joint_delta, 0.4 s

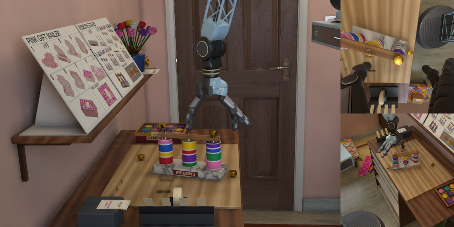R joints -26 54 -22 119 66 20 140, 593 75 209, 0 1 -100, -98 19 0, 137, tips 0 -82 177, 30 122 160, 0 79 178, -30 125 157. Torso joints 860. Camera 799 1703 680, -3 -97 -25, -100 5 -4

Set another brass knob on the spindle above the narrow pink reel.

R531457535518386495282473t500511500i500503497m500483500r500500500
